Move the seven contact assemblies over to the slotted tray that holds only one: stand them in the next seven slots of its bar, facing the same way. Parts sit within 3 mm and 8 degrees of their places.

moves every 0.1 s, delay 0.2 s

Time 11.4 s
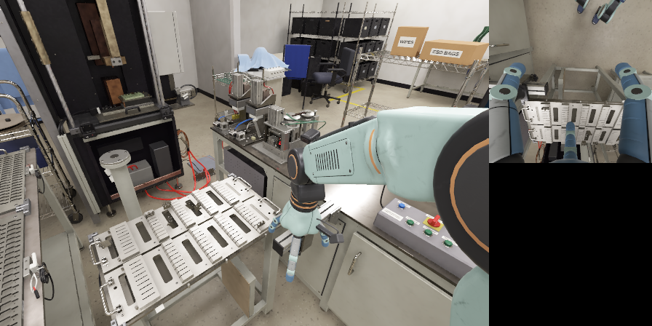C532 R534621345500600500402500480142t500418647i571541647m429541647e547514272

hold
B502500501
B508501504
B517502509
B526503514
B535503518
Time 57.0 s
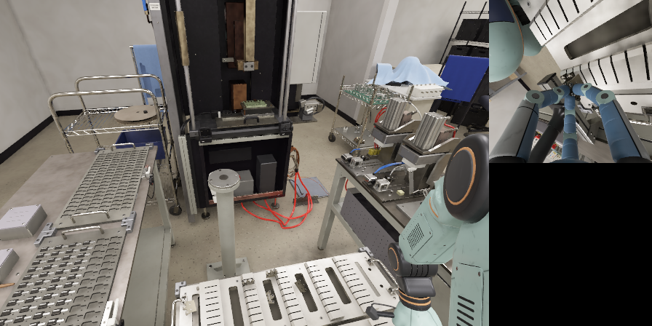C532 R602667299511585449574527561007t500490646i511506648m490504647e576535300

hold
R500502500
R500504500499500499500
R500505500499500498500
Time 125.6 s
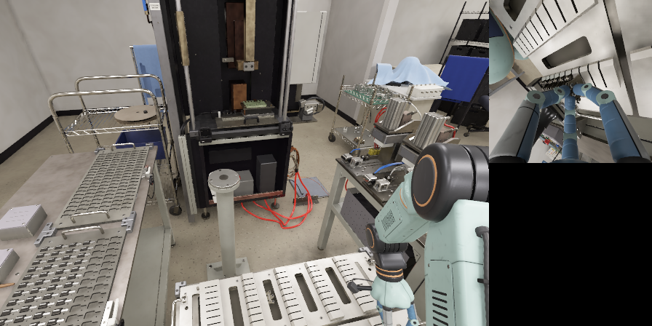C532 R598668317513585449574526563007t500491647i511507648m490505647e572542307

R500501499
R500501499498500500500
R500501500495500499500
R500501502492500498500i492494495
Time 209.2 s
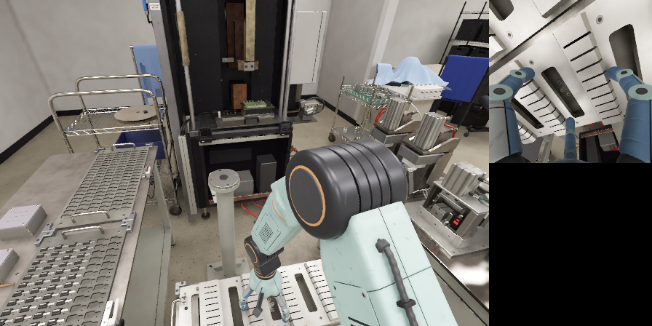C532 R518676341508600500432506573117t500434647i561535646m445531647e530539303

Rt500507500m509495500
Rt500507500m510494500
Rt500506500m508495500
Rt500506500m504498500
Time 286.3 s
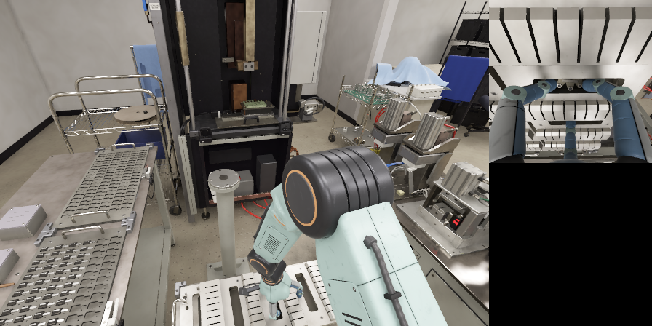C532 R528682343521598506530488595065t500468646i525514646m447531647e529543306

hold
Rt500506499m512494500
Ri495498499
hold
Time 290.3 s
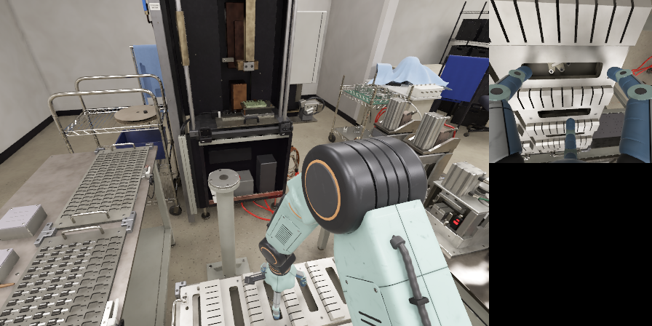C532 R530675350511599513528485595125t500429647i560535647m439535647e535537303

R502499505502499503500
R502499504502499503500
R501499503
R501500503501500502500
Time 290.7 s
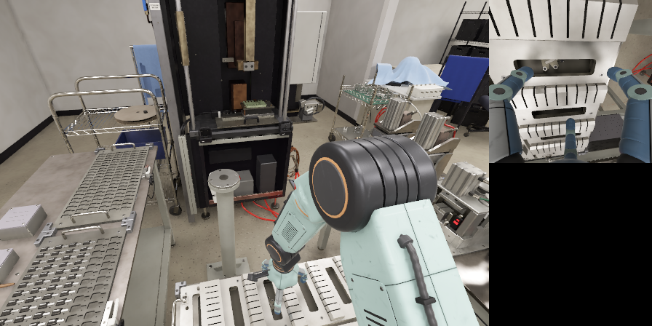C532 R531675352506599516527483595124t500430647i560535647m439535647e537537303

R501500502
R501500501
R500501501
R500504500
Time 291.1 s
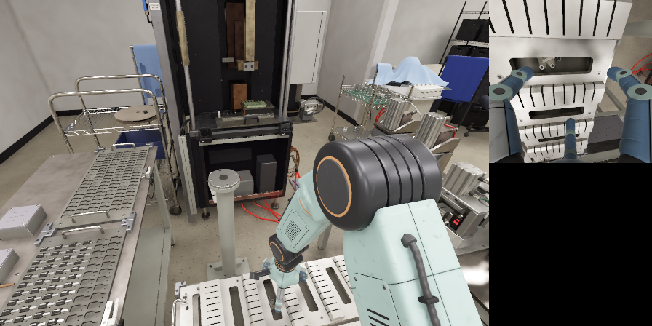C532 R531675353504599517528483595124t500430647i560535647m439535647e538537303

R500507500
R499508500
R499507501
R500506501
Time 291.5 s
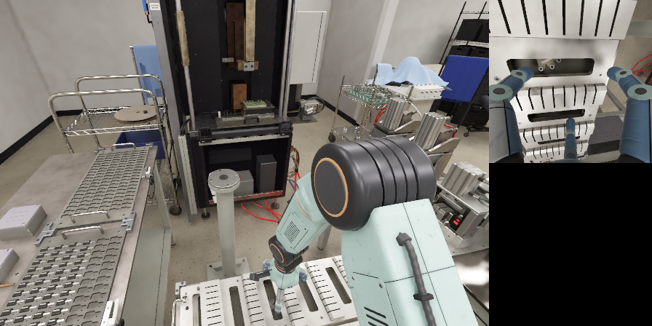C532 R531677353504599517528483595124t500430647i560535647m439535647e538538305

R500504501
R500502502
R499501504
R499501505
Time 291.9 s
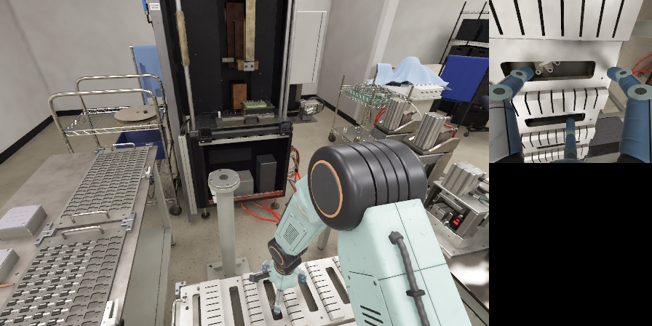C532 R531679354504599517528483595124t500430647i560535647m439535647e537540306

R499500506
R499499506
R499500506
R499500507
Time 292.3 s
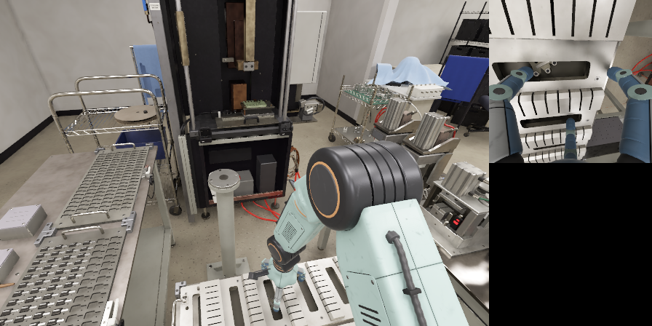C532 R530679356504599517528483595125t500430647i560535647m439535647e537541307

R499500507
R499500506
R499500506
R499500506
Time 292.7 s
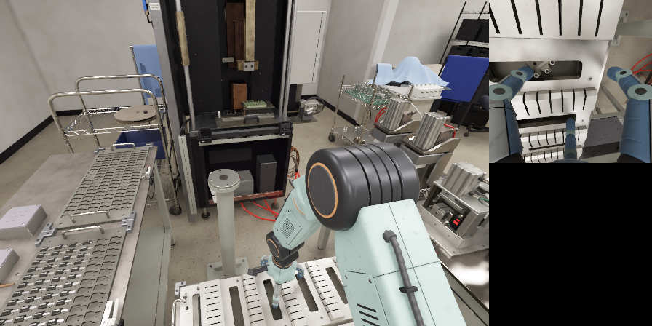C532 R530679359504599516528483595125t500430647i560535647m439535647e537542308

R499500504
R499500503
hold
R500499500
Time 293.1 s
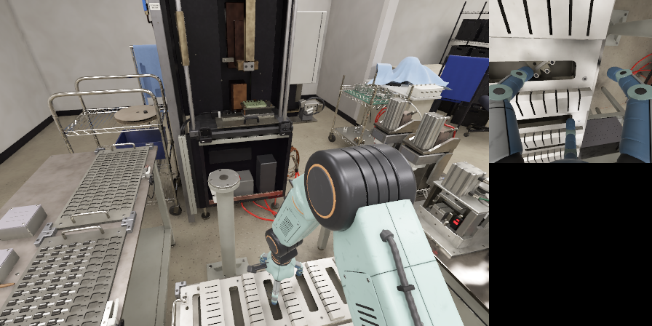C532 R529679361504599516528483595125t500430647i560535647m439535647e537543309

R500497498
R500493498
R500491498
R501491497
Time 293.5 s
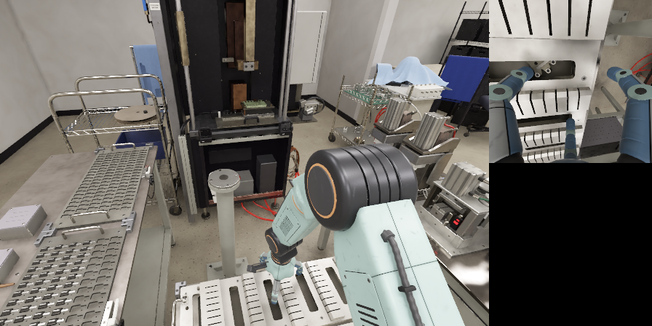C532 R529677360504599517528483595124t500430647i560535647m439535647e537541307

R501492498
R500495499
hold
hold
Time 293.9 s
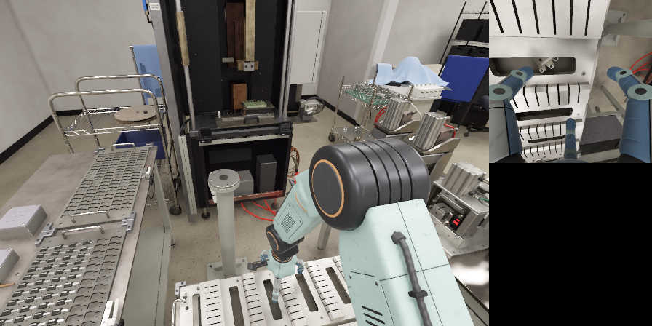C532 R529674359504599517528483595124t500430647i560535647m439535647e538539306

R501500494498500500500
R502499486495500499500
R504498478491500498500
R504498472489500497500
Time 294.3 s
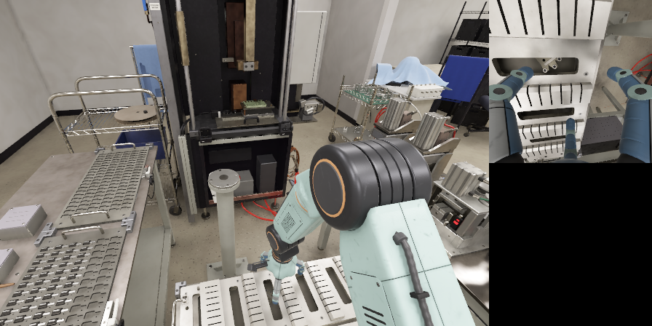C532 R530674355505599512527487595124t500430647i560535647m439535647e538538305

R505500468488500497500
R505501468488500497500
R504502472489500497500
R503503477490500498500
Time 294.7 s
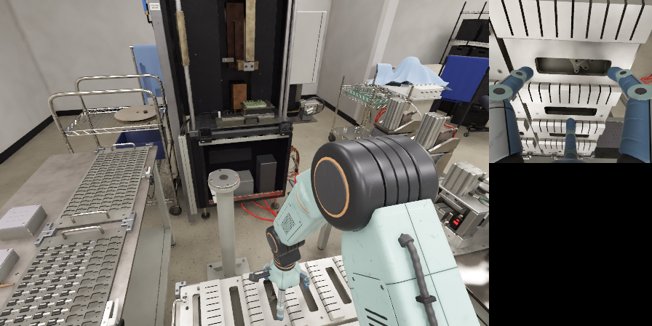C532 R532674343509600497527501596124t500430647i560535647m439535647e538537303

R502505486494501499500
R501507494497501499500
R500507498
R500505500
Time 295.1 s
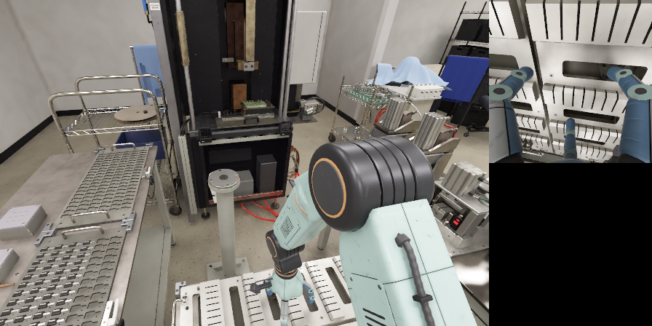C532 R533676336512599487528509596124t500430647i560535647m439535647e537538305

R500503501
hold
R500501501
R500501501i501501500
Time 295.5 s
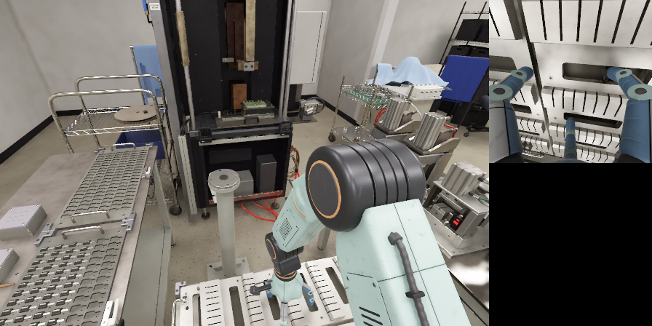C532 R533677336512598487528509596124t500430647i560534647m439535647e537539306

R501501502
R502501503
R503501503
R503501502i501502500
R503501502
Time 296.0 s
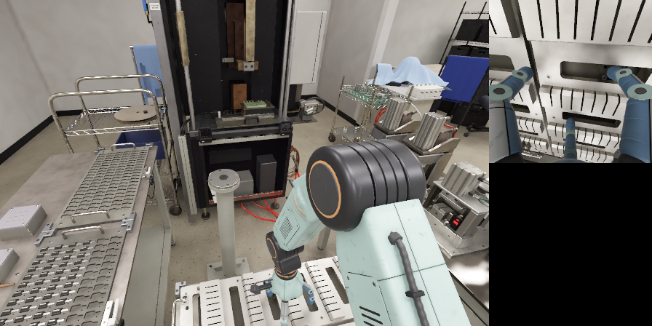C532 R534677337511599487528509596124t500430647i561533647m439535647e537540306

R502501502i500503500
hold
Ri498503500
R500500500
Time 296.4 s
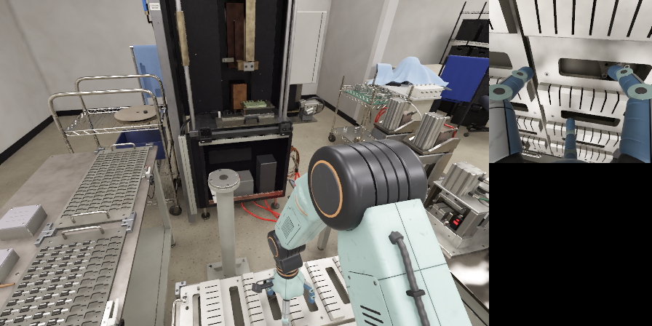C532 R534677338511599487528509596125t500430647i563534647m439535647e538540306

R500498500
R499494501
R498492503i500499500
R498494508
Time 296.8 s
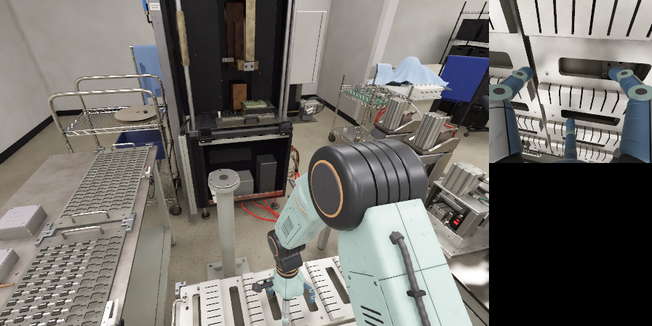C532 R534676338512598487528509596125t500430647i561537647m439535647e538539305

R497496514i500498500
R497499515
R497501514
R498502510
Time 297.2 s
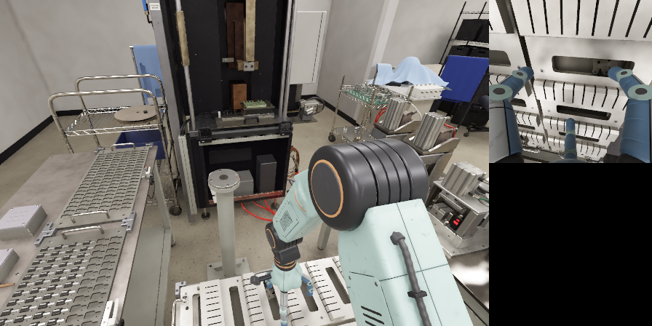C532 R533674343512598487528509596125t500430647i561535647m439535647e537540306

R499502506
hold
hold
hold
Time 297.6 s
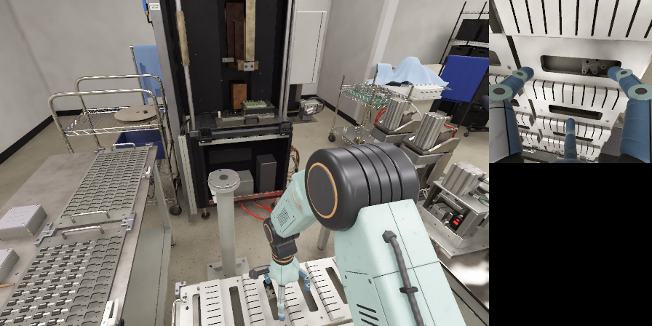C532 R532675346512598487528509596125t500430647i561535647m439535647e537542308

R498502499
R496504499501499500500
R497505499
R498506499
R499505499
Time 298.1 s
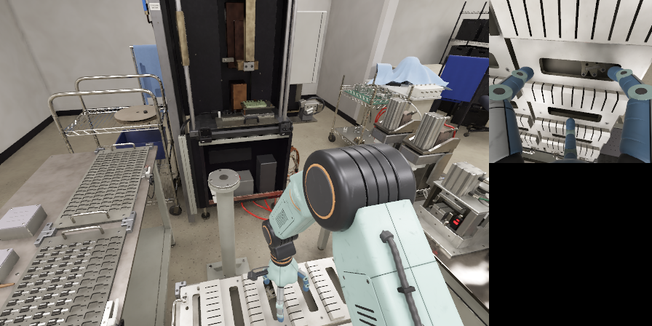C532 R531676345512599488527509596125t500430647i561535647m439535647e536542308

R500504499
R501503498
R501502497
R501501496
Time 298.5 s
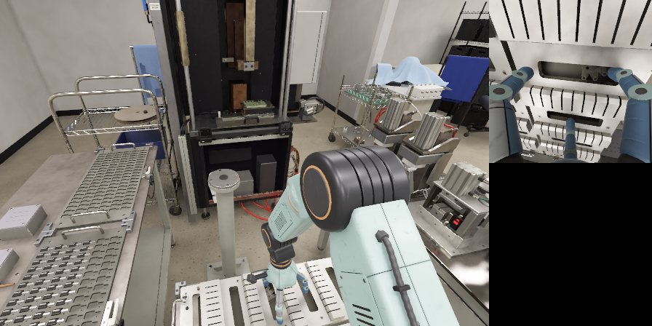C532 R531678345512599488527509596125t500430647i561535647m439535647e536543309

R502501495
R503500494
R503500494
R502500494
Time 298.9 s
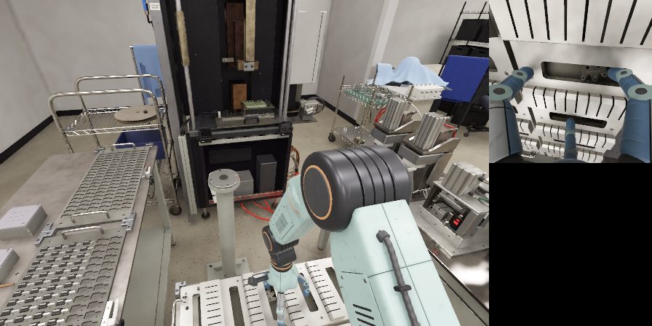C532 R532679342512599488527509596125t500430647i561535647m439535647e536543308

R503500494
R503500494
R503500494
R502500495
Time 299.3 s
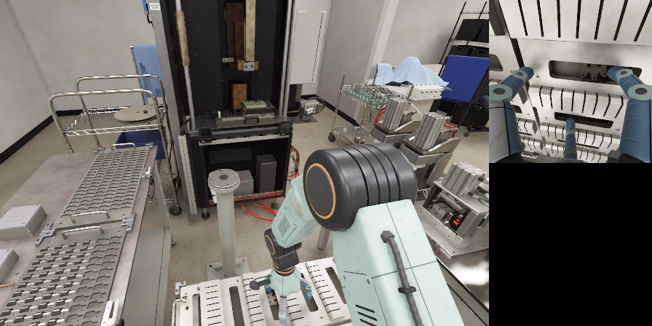C532 R533679340512599488527509596125t500430647i561535647m439535647e537542307

R502500495
R501500496
hold
hold
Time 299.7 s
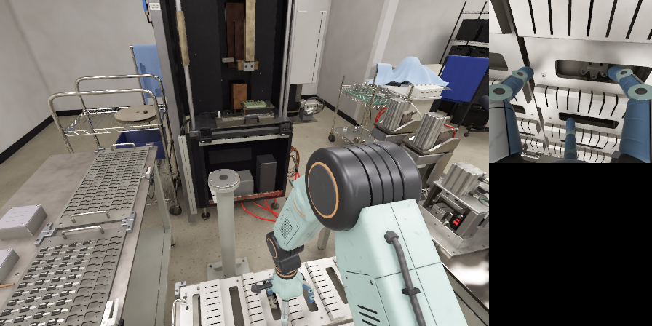C532 R534679338512599488527509596125t500430647i561535647m439535647e537541307

hold
R500498500
R500495501501500501500
R500494501505501505500
R499495501508501508500
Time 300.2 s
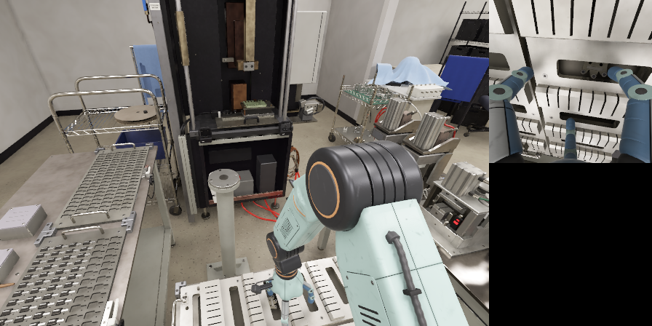C532 R534678338511599488527508596125t500430647i561535647m439535647e537540306

R496497503507501507500
R492499507504501503500
R489501509502501501500
R488502510502501501500
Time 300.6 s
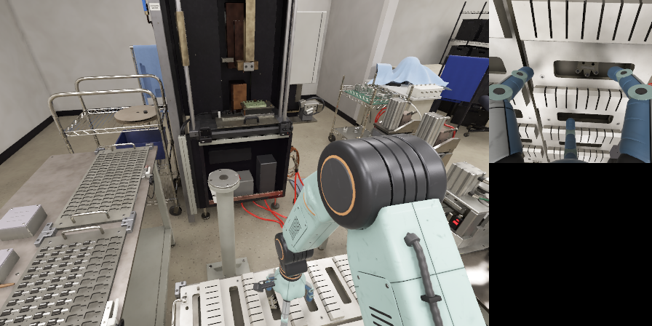C532 R532676340502600498528502596125t500430647i561535647m439535647e539537304

R489503509502501502500
R491503507502501502500
R494503505
R496502503501501500500
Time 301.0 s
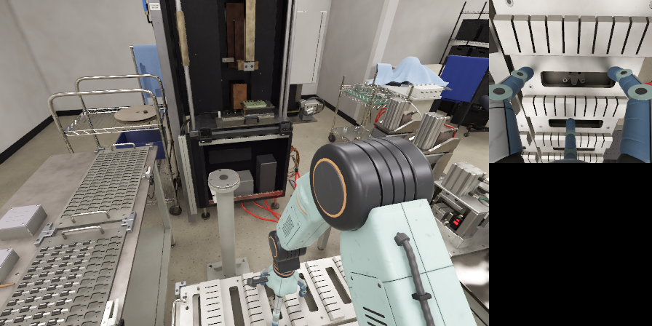C532 R527677344500600500530500595125t500430647i561535647m439535647e537539305

hold
hold
hold
Rt500511500i490494500m509494500
hold
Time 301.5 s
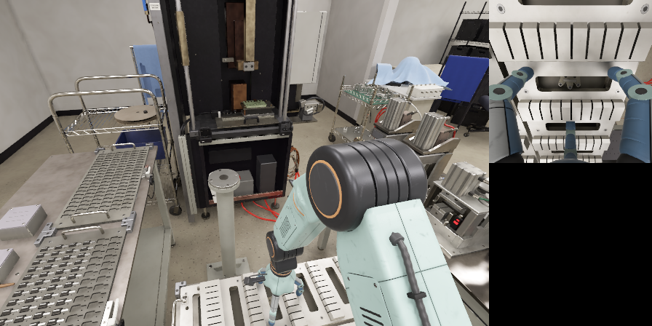C532 R526678344500600501531499595125t500430647i561535647m439535647e537539305

Ri490494500m509494500
Rt500506499i490494500m498501500
Ri490494500
Rt500505500i490494500
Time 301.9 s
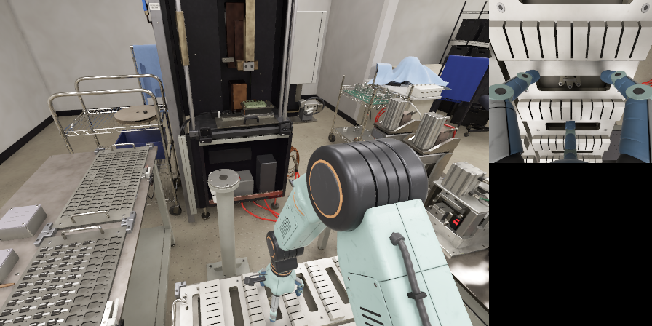C532 R526678344500600501531499595105t500442647i548528647m442534647e537539305

Rt500506500i490494500
Rt500507500i490494500
Rt500506500i489494500
Rt500505500i495498500
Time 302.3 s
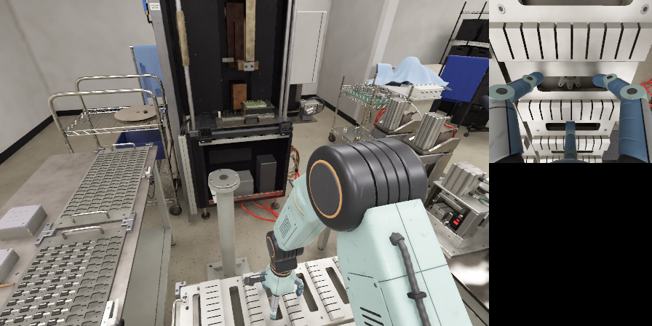C532 R526678344500600501531499595094t500448647i538522647m440534647e537539305

Rt500505500i495498500
Rt500511500i497498500
Rt500511500
Rt500508500i499499500m501500500
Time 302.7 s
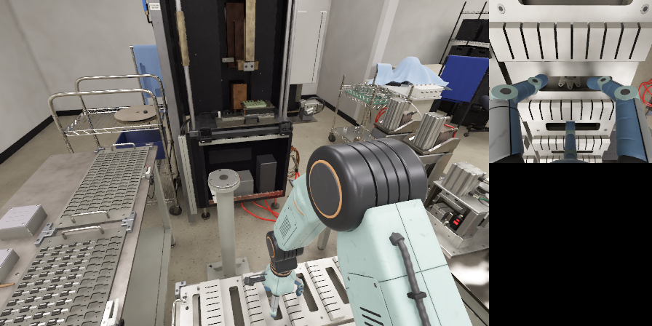C532 R526678344500600501531499595084t500455647i531518647m440534647e537539305

Rt500499500i498499500m505497501
Rt500504500i499500500m504498500
Rt500501500m502499500
Ri499499499
hold
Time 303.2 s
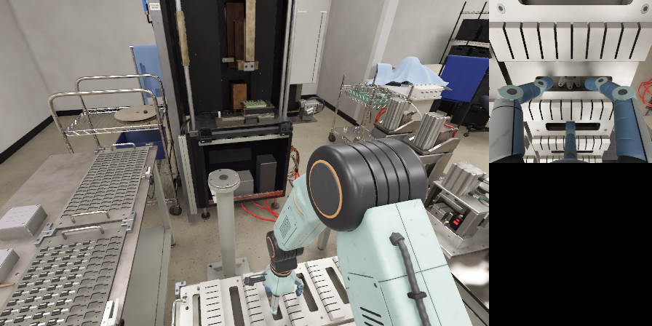C532 R526678344500600501531499595077t500462647i529517647m442534647e537539305

hold
hold
Rt500501500
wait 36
R500500500500500499500
R501501501501500498500
R502503501501500496500t500501500i499500501m503498501
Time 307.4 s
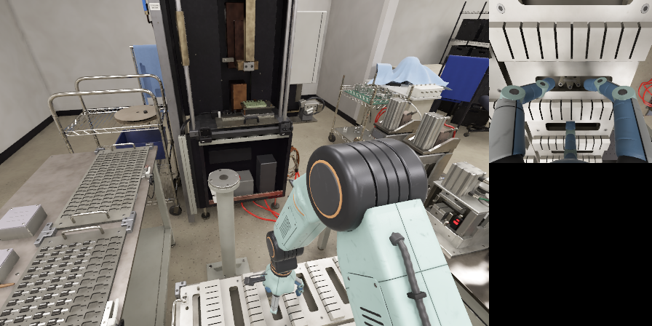C532 R526678344500600501531499595075t500464647i528516646m441534646e537539305

R502504500501500494500i500500501
R501504500501500493500
R501504500501500493500t500501500i502501500m503498499
R500503500501499495500m509495499
